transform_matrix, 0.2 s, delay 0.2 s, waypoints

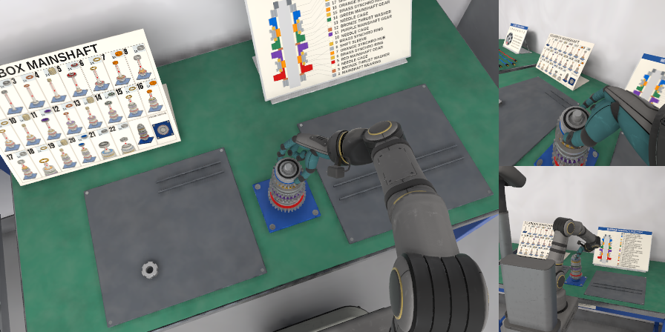R 482 14 182, -14 56 -81, 96 26 1, 32, tips 13 8 104, 13 67 105, 5 38 53. Base. Camera 151 165 983, 41 -9 -91, -31 -95 -5
matrix: -0.223 0.964 -0.143 0.482 0.783 0.265 0.563 0.014 0.580 0.013 -0.814 0.182; gripper: 0.032; thumb: 0.013 0.008 0.104; index: 0.013 0.067 0.105; middle: 0.005 0.038 0.053
base: 0.000 0.000 0.000

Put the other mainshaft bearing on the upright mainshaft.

matrix: -0.224 0.964 -0.145 0.482 0.783 0.267 0.562 0.014 0.580 0.012 -0.814 0.183; gripper: 0.036; thumb: 0.013 0.005 0.104; index: 0.012 0.071 0.105; middle: 0.005 0.038 0.052
